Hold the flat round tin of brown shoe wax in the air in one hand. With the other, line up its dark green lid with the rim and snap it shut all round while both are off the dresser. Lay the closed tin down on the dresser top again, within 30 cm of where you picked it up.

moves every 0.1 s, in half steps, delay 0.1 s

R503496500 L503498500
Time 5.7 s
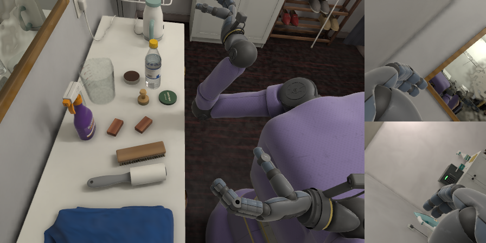C553 R527582423418484554555499583083t517489604i526592607m507592607e538662391 L533588294435499576576497564083t517511604i526408607m507408607e561628217

R500496497
R491490492505496496500
R473482481512492489500e500496510 L503496498
R455476467518486481500e499488521
R437472453525482473500e497482525
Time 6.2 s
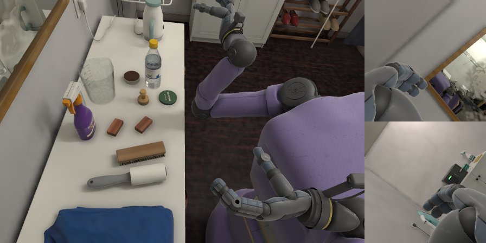C553 R522580420415486550551491585083t517489604i526592607m507592607e537661394 L533588294435499576576497564083t517511604i526408607m507408607e561628217

R421472442531478464500e497476530
R406480433537478457500e499472536
R399494426541478449500e500470540
R390514425545478441500e503464543
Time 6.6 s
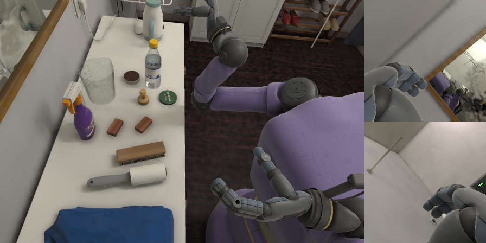C553 R503576406406501535531458585083t517489604i526592607m507592607e536654401 L533588294435499576576497564083t517511604i526408607m507408607e561628217

R392534434545480433500e506462548
R396560449546486428500e510460550
R404580470545490423500e513460550
R415598494541494421500e516462551
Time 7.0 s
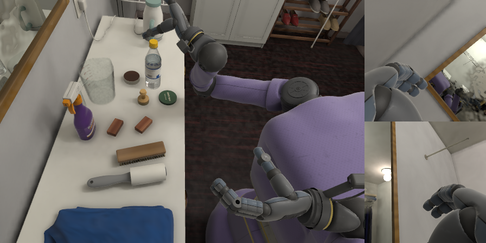C553 R480587393412538530492426567083t517489604i526592607m507592607e538645411 L533588294436499576576497564083t517511604i526408607m507408607e561628217

R432608519536498422500e519462548
R450612543532504423500e522464546
R469610559524506426500e523466543
R486602568518508434500e523472537
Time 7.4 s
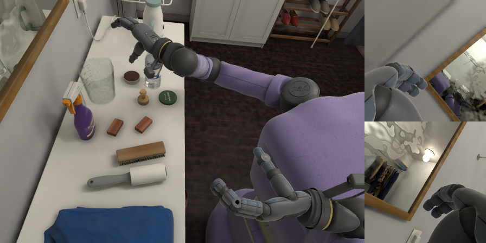C553 R467612400445570545449429548083t517489604i526592607m507592607e543638422 L533588294435499576576497564083t517511604i526408607m507408607e561628217

R499590571514510442500e521478531
R512572569510512450500e519480525
R516558558506510458500e515484519
R515540544503508470500e511490512
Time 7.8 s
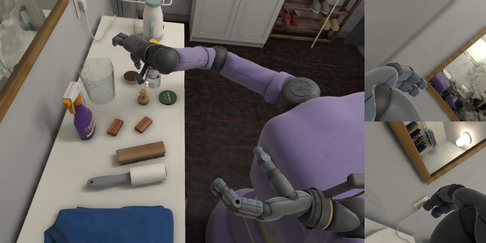C553 R468632415481581555427451547083t517489604i526592607m507592607e548633428 L533588294435499576576497564083t517511604i526408607m507408607e561628217

R512524529501506482500e508496507
R508510514
R504500502500500497500
hold
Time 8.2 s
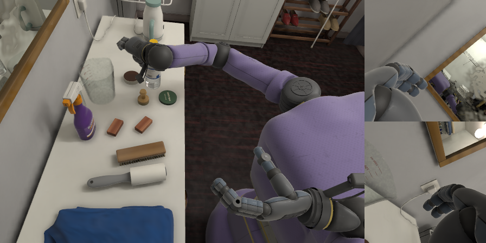C553 R470637421493582557423459550083t517489604i526592607m507592607e549632430 L533588294436499576576497564083t517511604i526408607m507408607e561628217

hold
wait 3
R505494496
R505492496
hold
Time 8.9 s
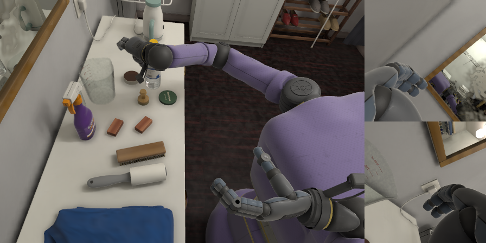C553 R470637421493582557423460549083t517489604i526592607m507592607e549632429 L533588294435499576576497564083t517511604i526408607m507408607e561628217

hold
hold
R497512510494504495500
R493528523487508490500
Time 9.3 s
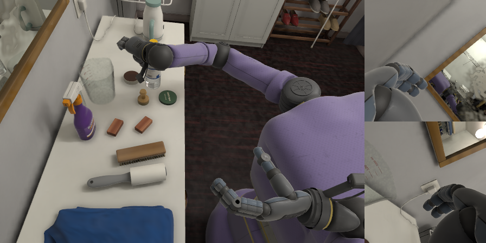C553 R470638421495583555423462551083t517489604i526592607m507592607e549632429 L533588294436499576576497564083t517511604i526408607m507408607e561628217

R485542534482512486500
R482550539480514483500
R480554543477516480500
R483552543478516481500
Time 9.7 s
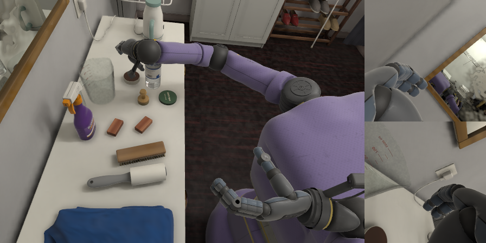C553 R466649430512590542425480563083t517489604i526592607m507592607e546634426 L533588294435499576576497564083t517511604i526408607m507408607e561628217

R485546539481514485500
R487540532482512486500
R489530526487508490500
R493522518490506493500
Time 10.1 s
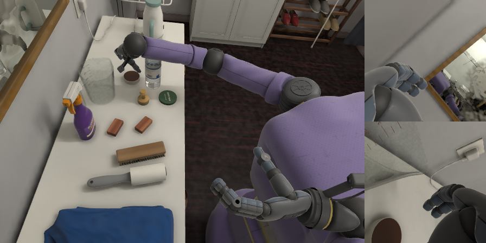C553 R463659437525593528430497572083t517489604i526592607m507592607e542634422 L533588294435499576576497564083t517511604i526408607m507408607e561628217

R499510508495504496500
hold
hold
hold
R504520502
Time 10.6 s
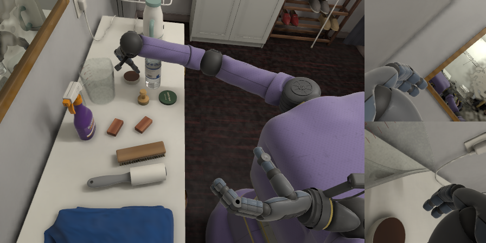C553 R463660438527593526431500573083t517489604i526592607m507592607e541634420 L533588294436499576576497564083t517511604i526408607m507408607e561628217

R504544505
R504558505
R505558504
R507550502e504516502
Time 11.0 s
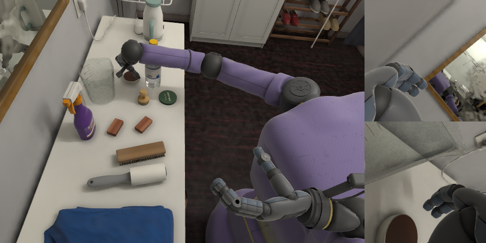C553 R463672439527593526431500573083t517489604i526592607m507592607e543639421 L533588294436499576576497564083t517511604i526408607m507408607e561628217

R506540501
R503526500
R502516499
hold
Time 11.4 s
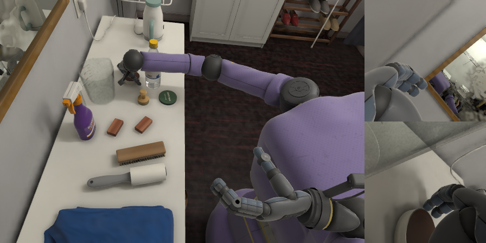C553 R463679440527593526431500573083t517489604i526592607m507592607e544641422 L533588294435499576576497564083t517511604i526408607m507408607e561628217

R503498498
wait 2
Rt503505502i500501500m500501500
Rt502515502
Rt501524503
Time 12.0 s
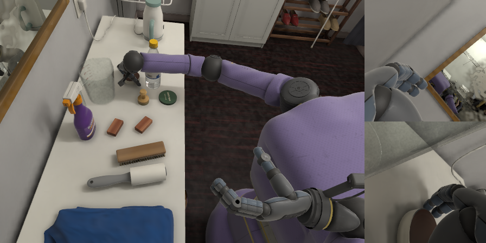C553 R463680440527593526431500573083t518494606i526593606m507593606e544641422 L533588294436499576576497564083t517511604i526408607m507408607e561628217

Rt500523501i500489500m500489500
Rt501521499i500488501m500488501
Ri500489501m500489501
R504498499t501521495i500492501
